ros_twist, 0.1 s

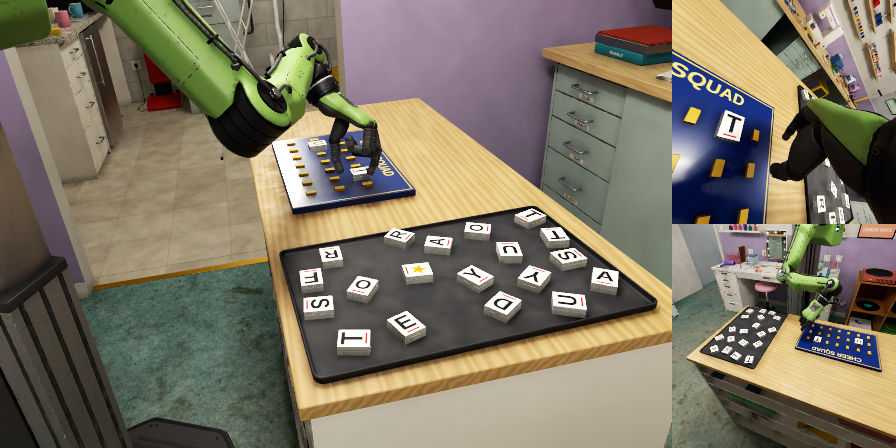R 332 -458 949, -32 0 -95, 6 -100 -2, 27, tips 15 18 124, 15 76 125, 6 43 74, -10 41 66. Base. Camera -577 -699 1344, 84 26 -48, 26 -96 -7

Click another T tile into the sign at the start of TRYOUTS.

twist: {linear: {x: 0.000, y: 0.000, z: 0.000}, angular: {x: 0.00, y: 0.00, z: 0.00}}
gripper: {position: 0.026}
thumb: {thumb_x: 0.000, thumb_y: 0.000, thumb_z: 0.000}
index: {index_x: 0.000, index_y: 0.000, index_z: 0.000}
middle: {middle_x: 0.000, middle_y: 0.000, middle_z: 0.000}
ring: {ring_x: 0.000, ring_y: 0.000, ring_z: 0.000}
cmd_vel: {linear: {x: 0.072, y: -0.001}, angular: {z: -0.46}}
